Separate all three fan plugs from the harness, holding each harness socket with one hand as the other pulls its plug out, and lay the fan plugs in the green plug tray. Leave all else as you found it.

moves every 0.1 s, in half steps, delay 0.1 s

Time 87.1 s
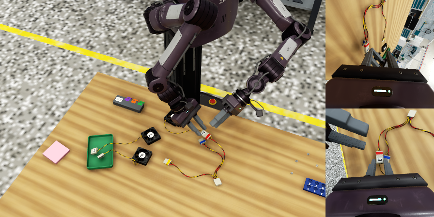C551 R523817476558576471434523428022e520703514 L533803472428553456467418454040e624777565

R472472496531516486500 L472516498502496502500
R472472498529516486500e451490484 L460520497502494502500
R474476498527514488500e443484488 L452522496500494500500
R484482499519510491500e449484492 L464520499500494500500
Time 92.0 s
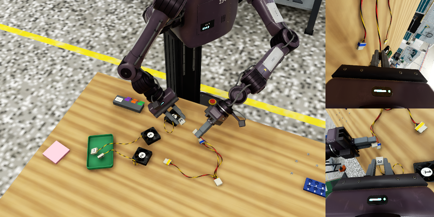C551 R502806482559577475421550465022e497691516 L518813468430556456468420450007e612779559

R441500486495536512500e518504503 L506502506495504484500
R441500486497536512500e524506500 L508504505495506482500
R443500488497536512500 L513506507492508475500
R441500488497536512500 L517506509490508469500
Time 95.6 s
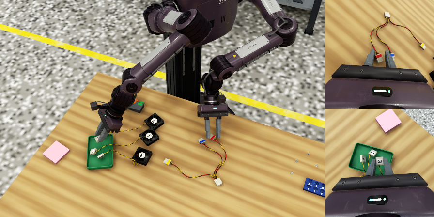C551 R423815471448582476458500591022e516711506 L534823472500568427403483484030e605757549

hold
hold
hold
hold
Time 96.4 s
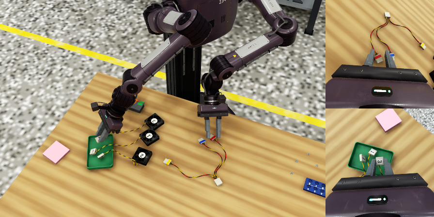C551 R424817471448582476458500591022e516711506 L535823472500568427403483484030e605756549

R508532503
R506524506
R504514506500500500510
R502506504500500500508
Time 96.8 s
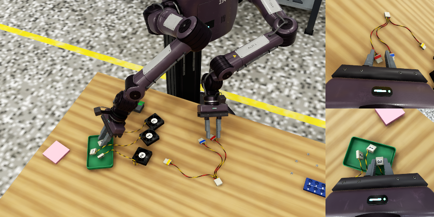C551 R425823471448582476458500591022e516716503 L534823472500568427403483484030e605757549

hold
R500498502
hold
hold
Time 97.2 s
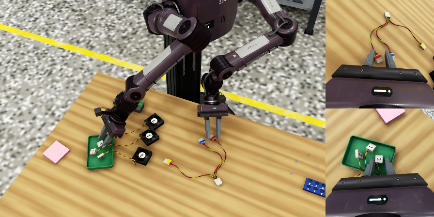C551 R425824471448582476458500591030e516717503 L535823472500568427403483484030e605757549

R504480506 L501480508
R508458505498500498500 L501458516502502500500
R510438503492494495500e496448528 L504440526508506503500
R506428500485488489540e478436530 L504432532517510509540
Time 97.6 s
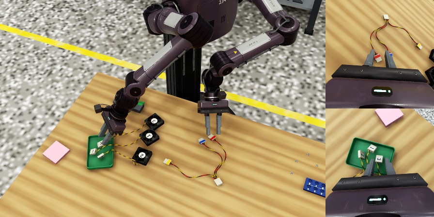C551 R426818471449582475457501590030e517714505 L535817474499569428403483485030e606755549

R502428498481484483540 L504430532523512512540
R500436494481480481540 L504436530527514514540
R500450494485484485540 L504452524523512512540
R500464496489490489540 L503468518515508507540
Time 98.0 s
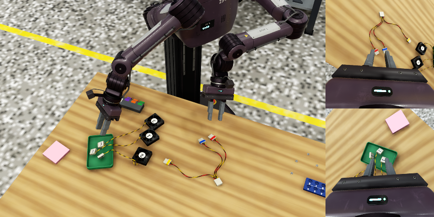C551 R426804470463583458447519583034e510699512 L536803480486580441403476491030e612750551

R500480498494494494540 L503484510508504503540
R500494502498498498540 L502494504502502502540
R500498504500500500540 L502498502500500500540
L502498504500500500530
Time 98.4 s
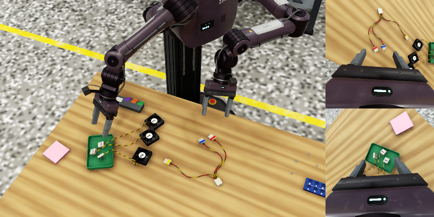C551 R426800469468583454445524580092e506695514 L536800481482582446404474492087e614749552

L500498504
hold
R500498502
hold
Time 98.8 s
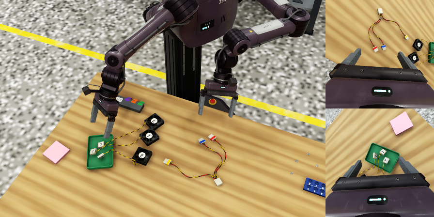C551 R426800470468583454445524580110e506695514 L536800482482582446404474492110e614748552

hold
hold
hold
hold
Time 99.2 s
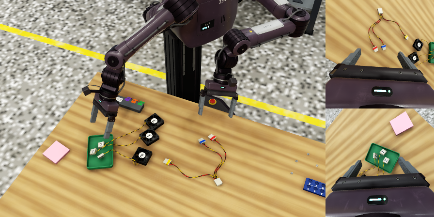C551 R426800469468583454445524580110e506695514 L536800481482582446404474492110e614748552

hold
hold
hold
hold
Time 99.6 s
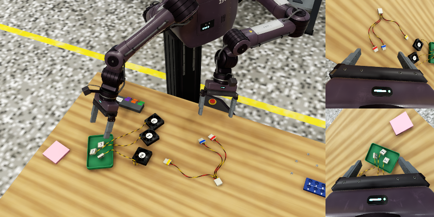C551 R426800469468583454445524580110e506695514 L536800481482582446404474492110e614748552

hold
hold
hold
hold
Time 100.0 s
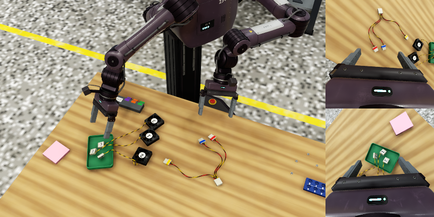C551 R426800469468583454445524580110e506695514 L536800481482582446404474492110e614748552

done
